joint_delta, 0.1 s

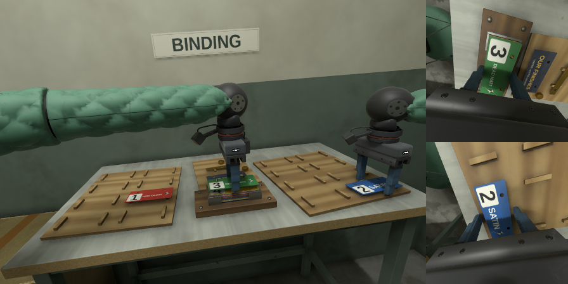R joints 128 85 -124 136 -85 90 -31, 500 -421 28, 0 0 -100, 99 -15 0, 69. L joints 101 25 -93 113 99 -88 -18, 635 -62 66, 0 0 -100, 96 -26 0, 55. Torso joints 451. Camera 201 147 331, 89 -33 -30, -37 -93 -7

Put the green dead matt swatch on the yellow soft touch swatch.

R494501498500494495500500 L498500499501497501501497
